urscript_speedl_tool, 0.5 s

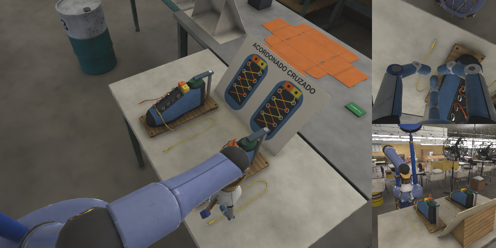R 103 746 270, -1 100 -1, -36 1 93, 15, tips 0 -16 132, 14 8 132, -13 8 132. Base. Camera 856, 0 79 61, 100 0 0

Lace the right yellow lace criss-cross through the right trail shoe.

speedl(in_tool([0.013, -0.016, 0.149, 0.00, 0.00, -0.16]), a=5)
rq_move(228)
set_thumb([0.000, 0.000, 0.000])
set_index([0.000, 0.000, 0.000])
set_middle([0.000, 0.000, 0.000])
set_base([0.000, 0.000, 0.000])
